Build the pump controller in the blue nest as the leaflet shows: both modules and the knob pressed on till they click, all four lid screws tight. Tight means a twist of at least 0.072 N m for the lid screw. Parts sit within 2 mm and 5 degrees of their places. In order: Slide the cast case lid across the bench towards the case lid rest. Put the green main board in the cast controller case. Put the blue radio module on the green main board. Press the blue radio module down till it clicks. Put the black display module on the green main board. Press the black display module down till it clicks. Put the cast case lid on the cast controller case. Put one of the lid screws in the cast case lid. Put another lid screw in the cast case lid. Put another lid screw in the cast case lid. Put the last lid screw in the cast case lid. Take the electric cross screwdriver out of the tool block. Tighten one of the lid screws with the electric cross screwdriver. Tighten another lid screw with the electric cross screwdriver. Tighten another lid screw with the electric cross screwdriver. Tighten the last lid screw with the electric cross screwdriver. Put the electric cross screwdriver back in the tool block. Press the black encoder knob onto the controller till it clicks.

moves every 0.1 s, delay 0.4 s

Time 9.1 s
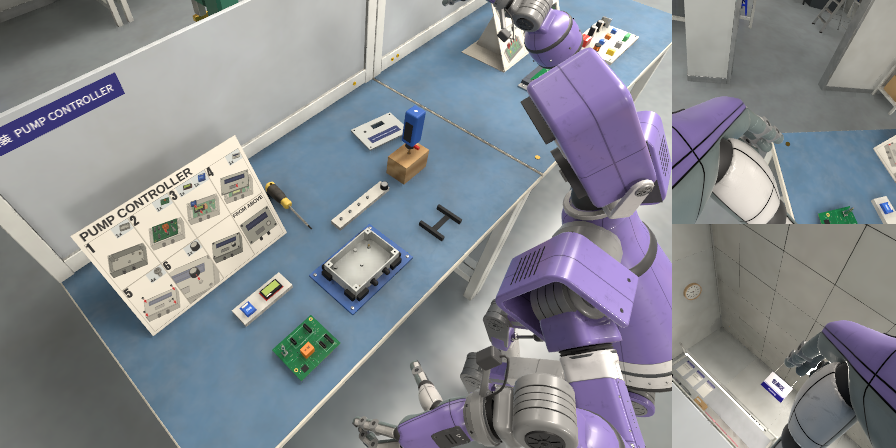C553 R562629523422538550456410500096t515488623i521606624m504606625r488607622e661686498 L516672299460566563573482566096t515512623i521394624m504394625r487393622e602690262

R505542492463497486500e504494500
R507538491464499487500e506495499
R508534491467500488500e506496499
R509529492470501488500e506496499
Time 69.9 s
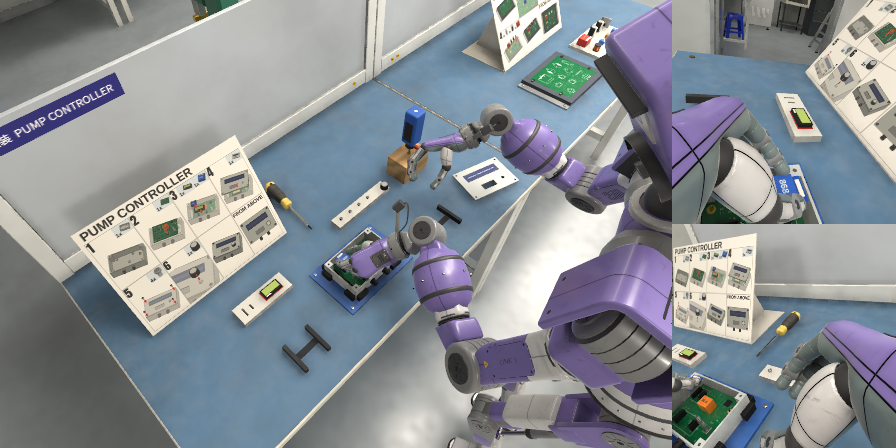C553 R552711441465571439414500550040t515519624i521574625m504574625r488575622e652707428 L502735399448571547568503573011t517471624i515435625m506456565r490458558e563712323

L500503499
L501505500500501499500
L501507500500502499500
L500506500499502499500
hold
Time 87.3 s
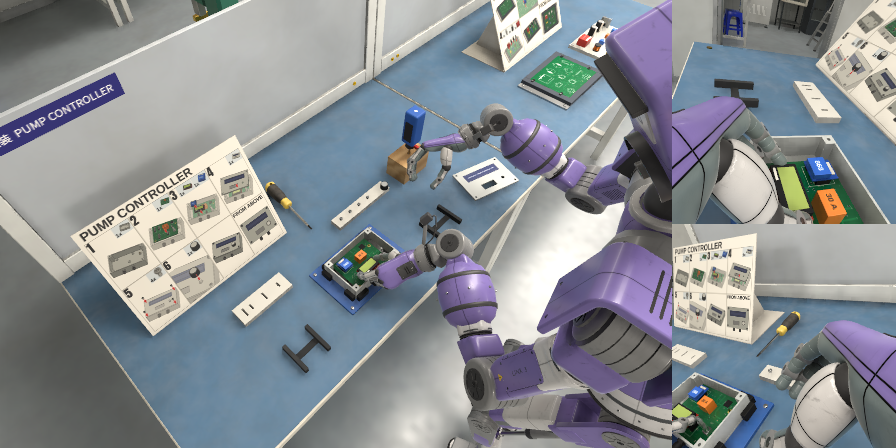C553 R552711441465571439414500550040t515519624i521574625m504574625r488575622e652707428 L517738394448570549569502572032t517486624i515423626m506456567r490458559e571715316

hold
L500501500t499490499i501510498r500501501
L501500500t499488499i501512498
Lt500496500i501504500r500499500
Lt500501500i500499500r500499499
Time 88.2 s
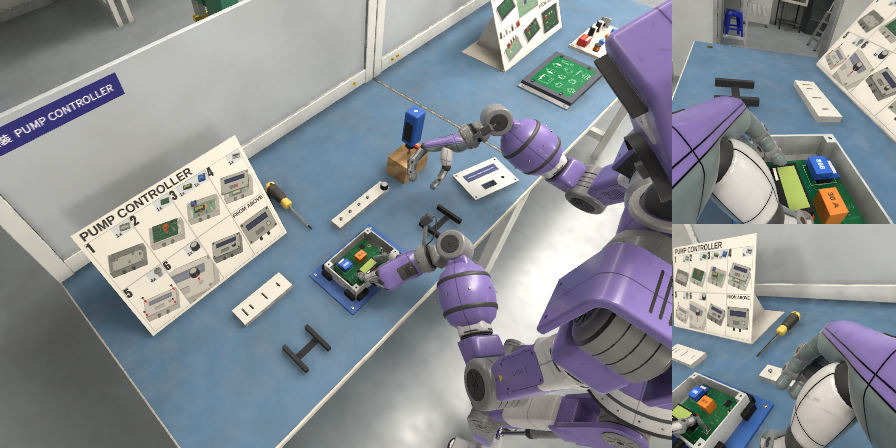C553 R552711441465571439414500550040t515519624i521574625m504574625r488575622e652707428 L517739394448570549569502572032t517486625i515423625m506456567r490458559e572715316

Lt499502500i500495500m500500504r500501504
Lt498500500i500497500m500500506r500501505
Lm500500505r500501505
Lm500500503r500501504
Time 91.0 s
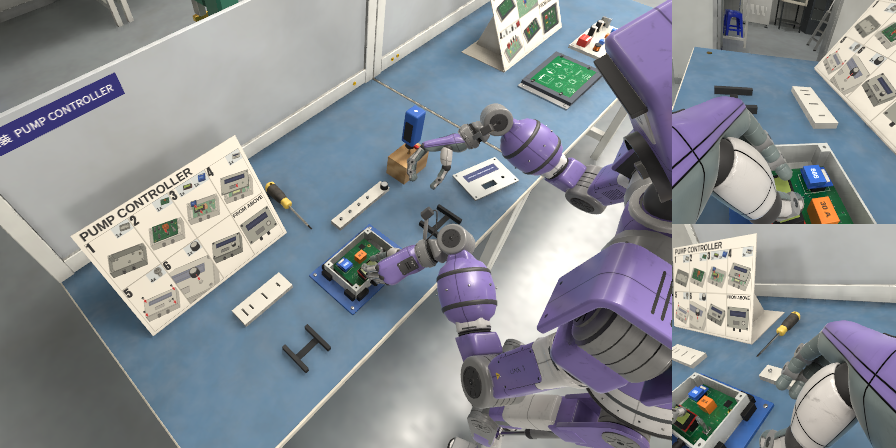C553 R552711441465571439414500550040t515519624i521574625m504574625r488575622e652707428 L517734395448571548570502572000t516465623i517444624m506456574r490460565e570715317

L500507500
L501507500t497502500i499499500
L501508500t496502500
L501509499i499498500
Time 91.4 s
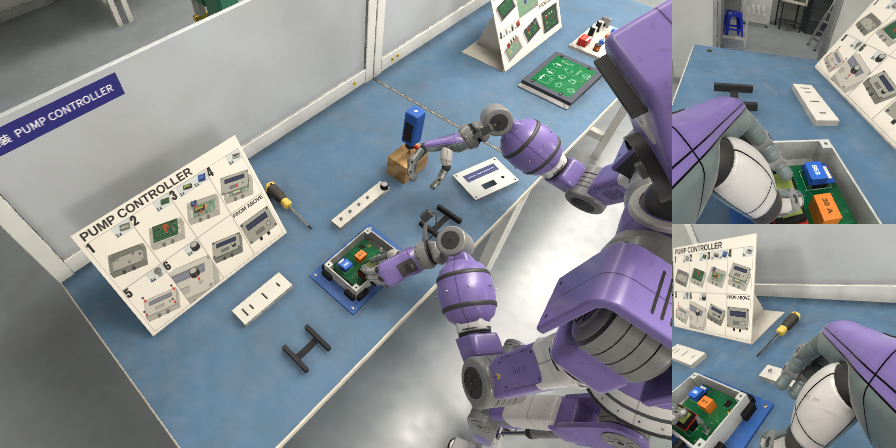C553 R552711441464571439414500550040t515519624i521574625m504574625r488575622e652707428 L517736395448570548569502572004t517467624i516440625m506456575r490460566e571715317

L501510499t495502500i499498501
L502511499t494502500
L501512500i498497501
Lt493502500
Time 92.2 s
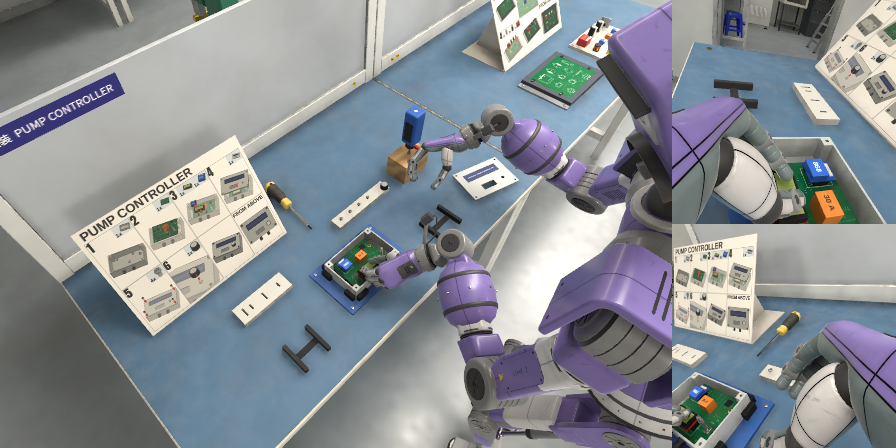C553 R552711441464571439414500550040t515519624i521574625m504574625r488575622e652707428 L517738395447569549569502572004t518467624i516440625m506456574r490460566e571715317

L500492500i499499500e495498501
Lt500501500i500501499
Lt504499500i500502499
L500500499t505498501
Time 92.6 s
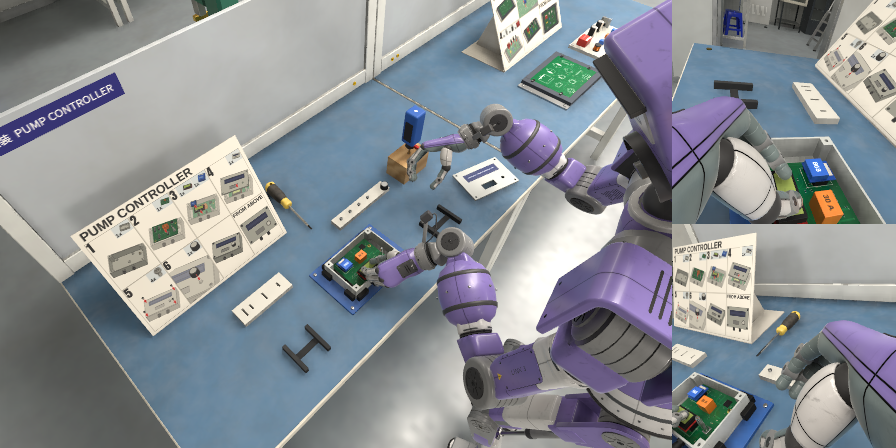C553 R552711441465571439414500550040t515519624i521574625m504574625r488575622e652707428 L517736395448571548570502572007t511468624i515437626m506456574r490460566e571715317

Lt504498500
Lt502499500
Ri500502501
Rt500493502i499509502m500491497r500494498
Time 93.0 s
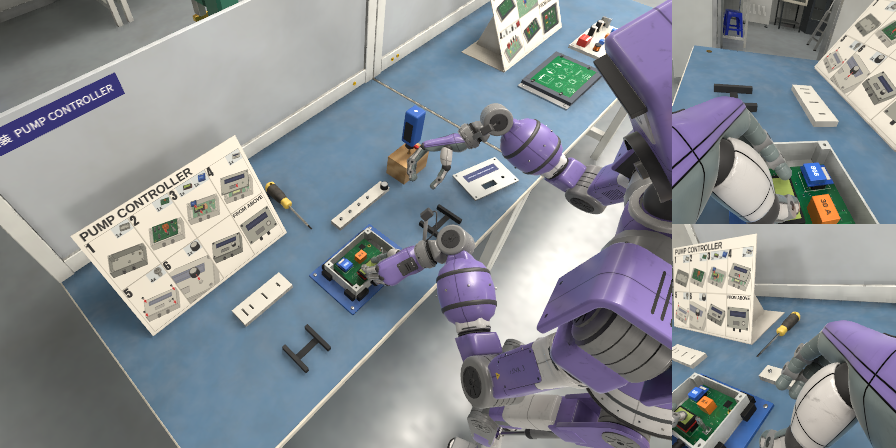C553 R552711441464571439414500550040t515519624i521574625m504574625r488575622e652707428 L517735395448571548570502572006t513469624i515439625m506456574r490460566e570715317

Rt500482501i497520501m501478480r500480487
Rt500474499i495525498m502471461r502466464
Rt500476498i495521497m502481456r502472455
Rm501493472r502487464
hold
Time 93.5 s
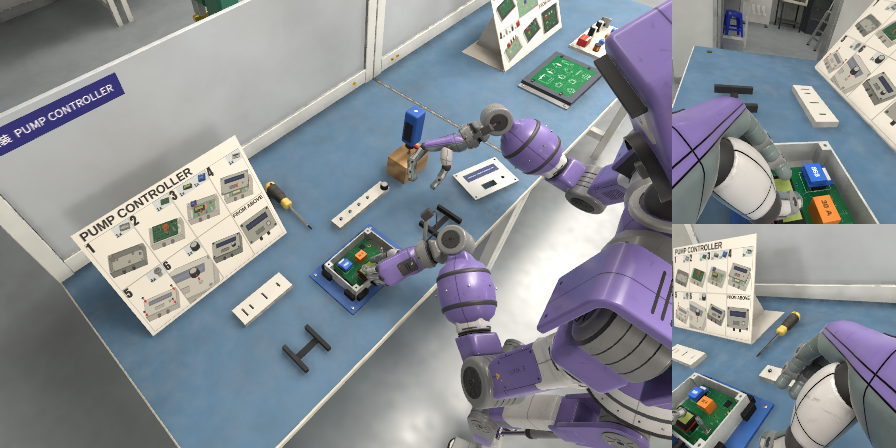C553 R552711441465571439414500550045t515515625i521581627m504568623r488571620e652707428 L517735395448571548570502572005t515468624i515439625m506456574r490460566e570715317

Rm500500497r501499494
Rr500501496
Rr500502496
hold
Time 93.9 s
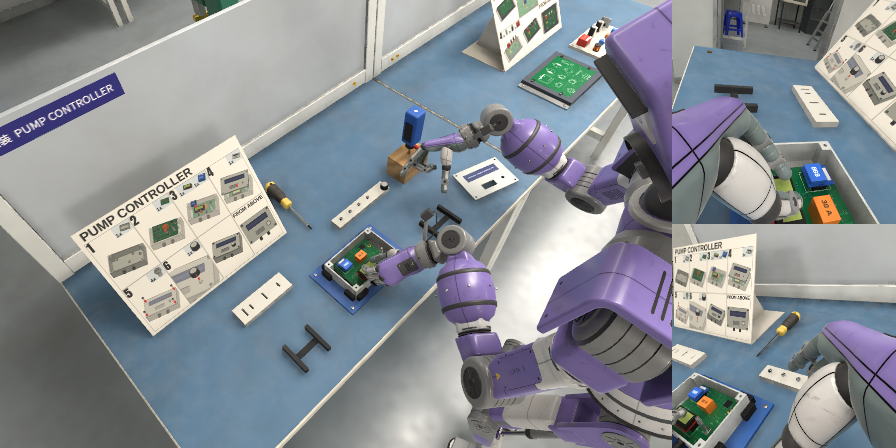C553 R552711441465571439414500550071t515488623i515605624m506544576r490539572e652707428 L517735395448571548570502572005t515468624i515439625m506456574r490460566e570715317

Rt500502501i500497501
R503501502500501500500t500511502i500488502 L500496500
R509503505500502500500t500517501i500483501 L500491500
R517505509500503500500i500486500 L502483502500502500500
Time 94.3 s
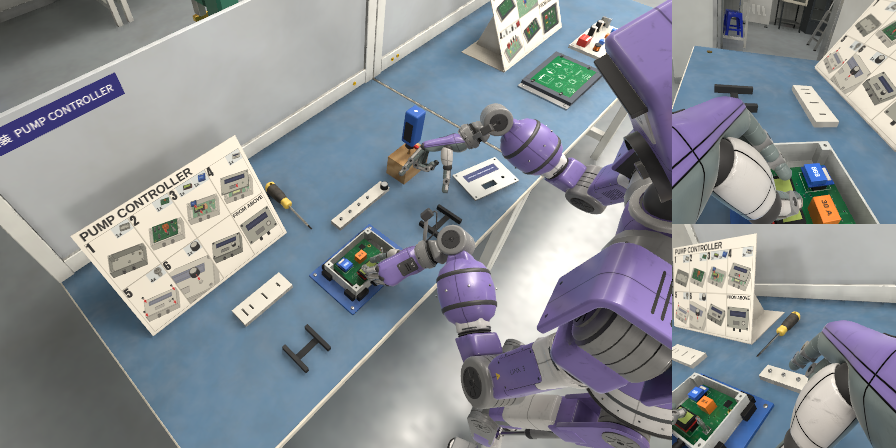C553 R552711441465571439414500550072t515488623i515606624m506544575r490540566e652707428 L517735395448571548570502572005t515468624i515439625m506456574r490460566e570715317

R524507513500505500500t500509500i500489500 L505476505500504500500t500501500i500499500
R532509519500507500500t500506500i500494500 L511478511500510500500t500507500i500493500
R538510522500508501500t500505500i500498500 L519488519500517500500t500512500i499488500e494499495
R543512524500509500500t501515499i501489499m500500498r500500499e533499485 L526494525501523500500t500516500i499483500e493499492
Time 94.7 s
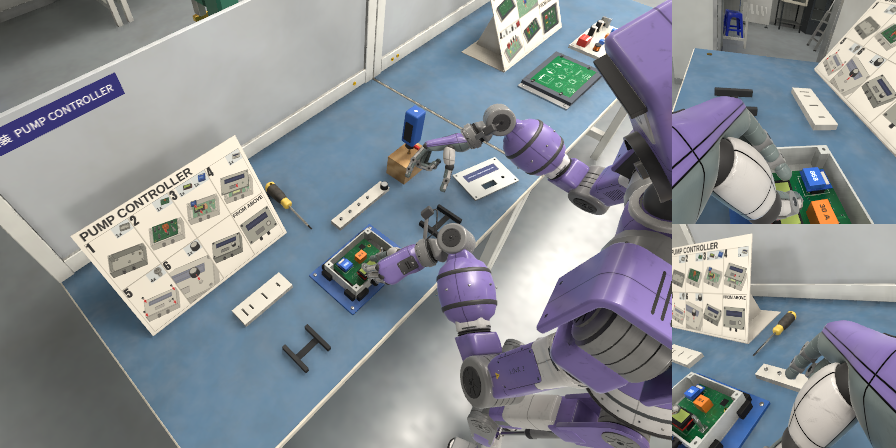C553 R556712443463571440415500553048t515503624i515589625m506544575r490541566e655707427 L517731395449571549570502571005t515468624i515439625m506456574r490460566e570715317

R545513525500509500500t500501500i500499500m500500499r500499500e530498483 L530497529501527499500t500515500i500485500e493499491
R543512524500509500500t500507500i500492500r500500499 L532498531500529499500i500491500e492498493
R544513525500509500500t499496500i499504500m500500501r500500501 L533499532500530499500e489496496
R543513525500509500500 L532501533501529499500e488496499
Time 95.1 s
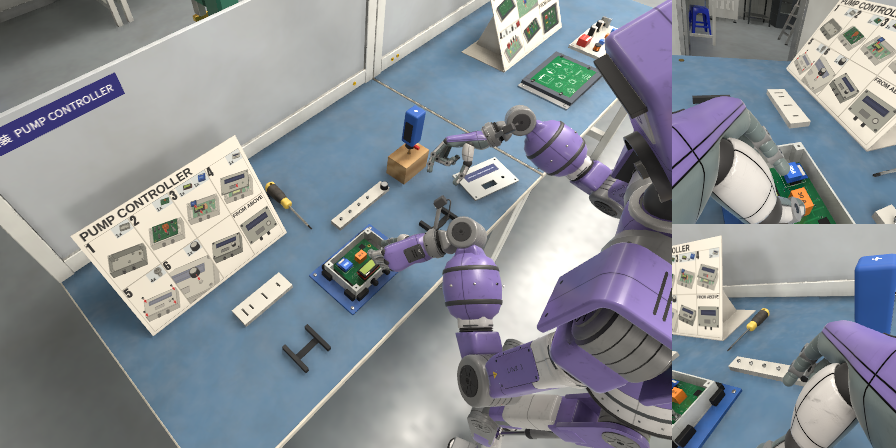C553 R572716453455571445422499563036t515512624i515581625m506544574r490541566e669706422 L526725403462571560585502553022t515479624i515427625m506456574r490460566e568714316

R544513525500509500500i500505500 L531503534501528500500e486495503
R545513525500509500500 L532506535500528500500e486494508
R544512525500509500500 L531506536500527500500e486492512
R543512525500509500500 L531507536501526500500e486491516
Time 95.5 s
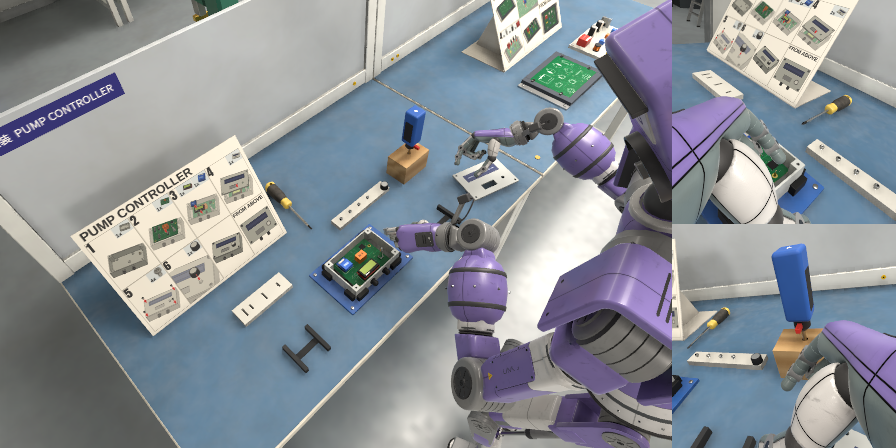C553 R590721464448571452431499573033t515513624i515580625m506544574r490540566e680705415 L540724417491571570599500513036t515488624i515418625m506456574r490460566e564713315

R544513525500510500500 L531508537501526500500e485489519
R543513524500510500500 L531509536500526500500e485487523
R542513523501509499500 L531508537500527500500e485484528
R534517519501507499500 L532508538500527499500e486481533
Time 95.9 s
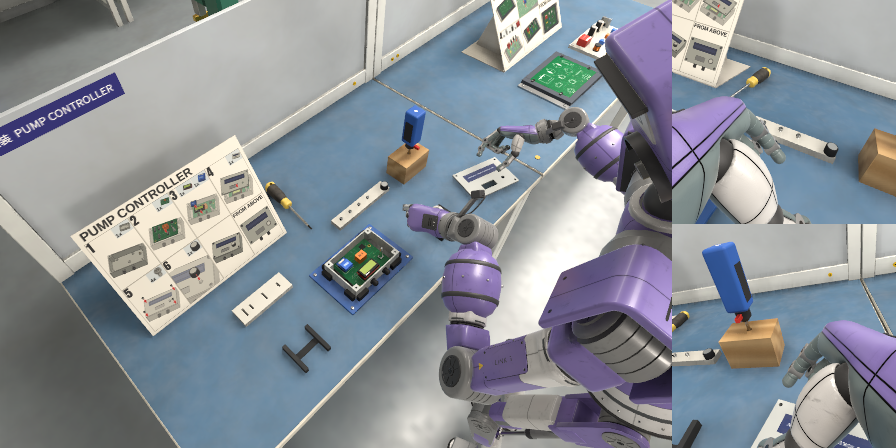C553 R609727475441570460442498581036t515512624i515582625m506544574r490540566e686703411 L555727433519571568596501473036t515488624i515418625m506456574r490460566e558710320

R523521514500505500500 L532508538500526499500e487477538
R513521508500503500500 L530508536500525500500e489473541
R505517503 L527507533500523500500e492469543
R500510500 L522509527501518500500e497471538
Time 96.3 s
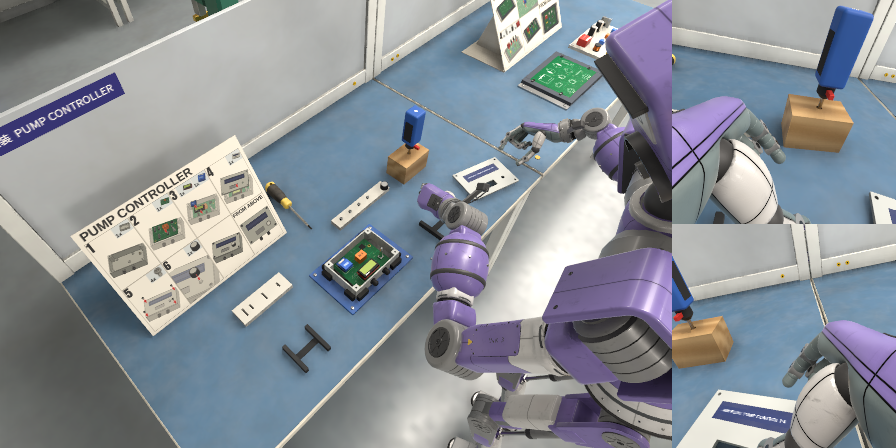C553 R627733486437571468453498588036t515512624i515582625m506544574r490540566e689702409 L570731448543571556578501438036t515488624i515418625m506456574r490460566e552703333

L516515521501513500500
L507516512500507500500
L502513505500503500500
R500500500 L499509501
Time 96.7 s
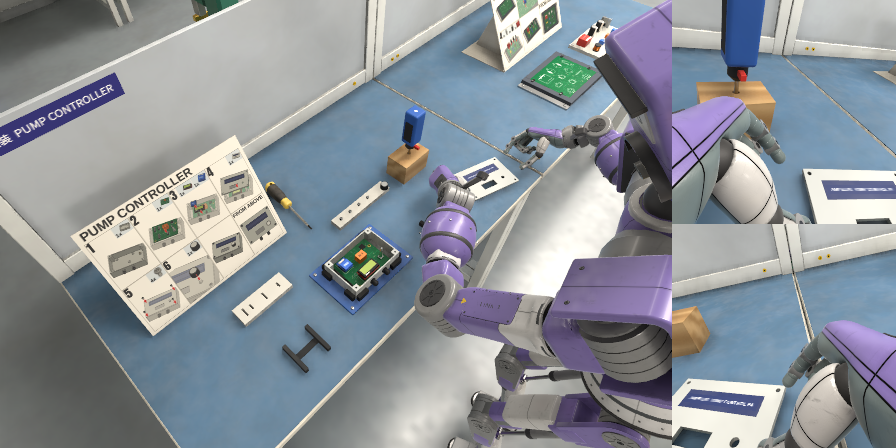C553 R630740488436571470456498590036t515512624i515582625m506544574r490540566e687703409 L583734462559570539553502415036t515488624i515418625m506456574r490460566e549691350

hold
hold
R500501500 L500501500
R499505500 L501506500
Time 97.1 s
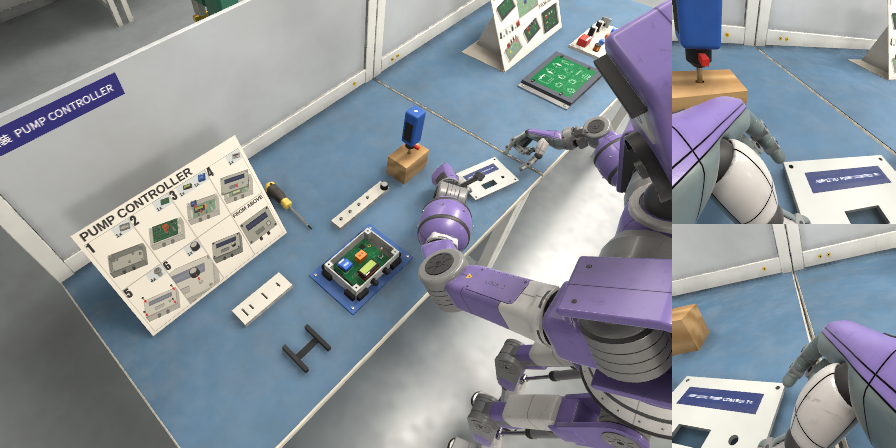C553 R630740488436571470456498590036t515512624i515582625m506544574r490540566e687703409 L585740465562570535547502412036t515488624i515418625m506456574r490460566e551687356

R499510500 L502510501
R499514500 L503513501
R498514500 L503514501500500501500
R497511499 L502512501
R497508498 L503508502
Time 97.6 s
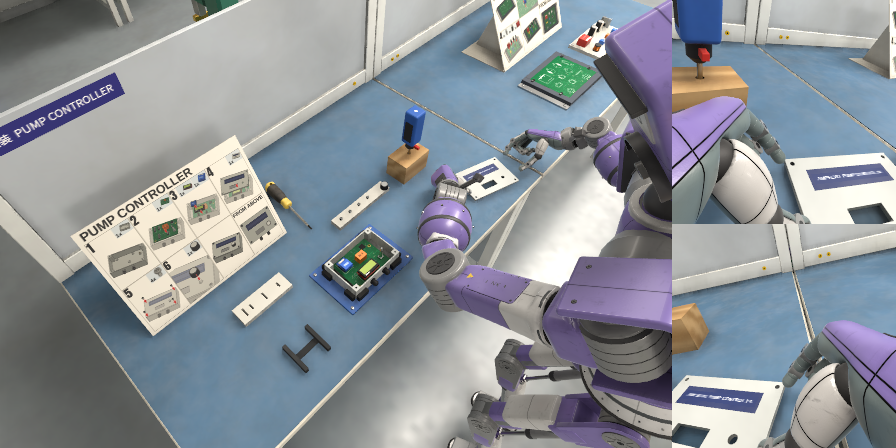C553 R630742488436571470455498589036t515512624i515582625m506544574r490540566e686704409 L585742465562570535548502412036t515488624i515418625m506456574r490460566e552688357

R497505498 L504504502
R496502498 L504502502
R495502497 L506502503
R494502497 L506502503t501500500
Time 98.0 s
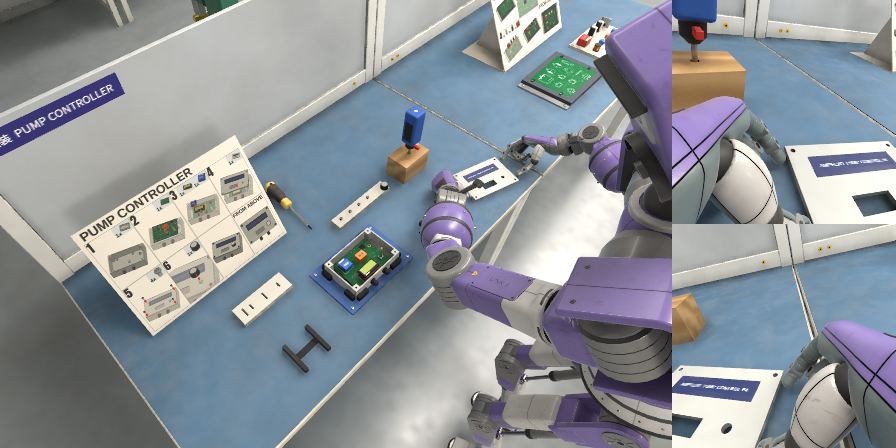C553 R629747487436571470455498589036t515512624i515582625m506544574r490540566e684705409 L586747465561571535548502412036t515488624i515418625m506456574r490460566e555689359

L506502503
R495503497499500501500t502500501
Rt503500501 Lt502499501
Lt502498501i502499501
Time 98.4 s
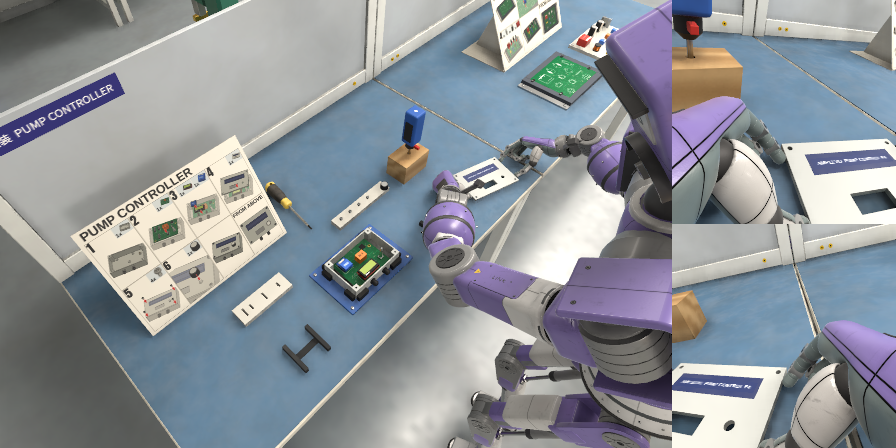C553 R628747487436571470456498590036t514512624i514582625m506544574r490540566e684705409 L587748466561571535548502412037t514489624i514419625m506456574r490460566e556688359

Rt504500501
R496500498t504500500i502499501 L506499502
R496497497 L506496502t502498500i502499500
R495493498t505500500 L506492502
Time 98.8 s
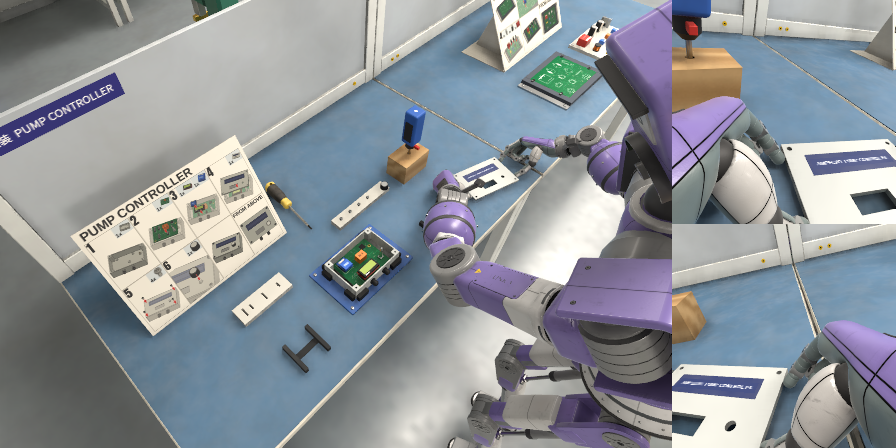C553 R628747487436571470456498590036t513512624i514582625m506544574r490540566e684705409 L587747466561571535548502412037t514489624i514419625m506456574r490460566e556688359

R496490498 L506488502i502501500
R496486497t506499500i503498500 L506484502t502494500i502508500m500500499r500500498
R496483497 L506481502t502489499i502513499m500500497r500500497
R496484498 L506482502t502490499i502512499r500500497
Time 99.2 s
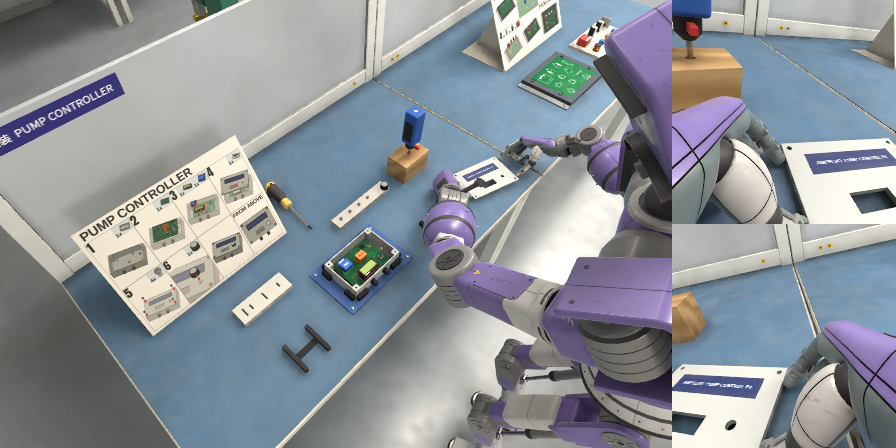C553 R627746487436571470456498590036t513513624i514583626m506544574r490540566e685705408 L587746466561572535548501412036t514487624i514417625m506456574r490460566e556689359

R497489498t506500500 L507486501t502496500i502507500m500500497r500500497
R496494498i503500501 L507491501t502502500i502502500m500500497r500500497
R496497498 Lt502504500i502500500m500500497r500500497
Rt506502501 Lt502505500i502499500m500500497r500499498
